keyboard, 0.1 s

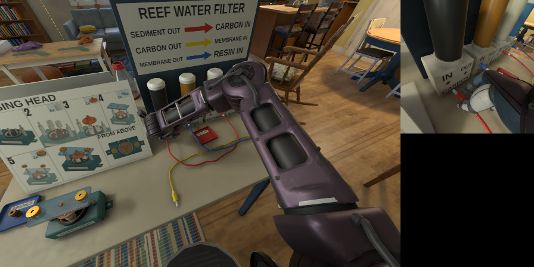R -151 451 422, -44 88 19, 64 16 75, 8, tips 16 26 106, 18 50 106, 2 43 100, -8 32 49, -18 31 45. Base. Camera 499, 0 72 69, 100 0 0

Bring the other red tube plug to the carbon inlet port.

> x8
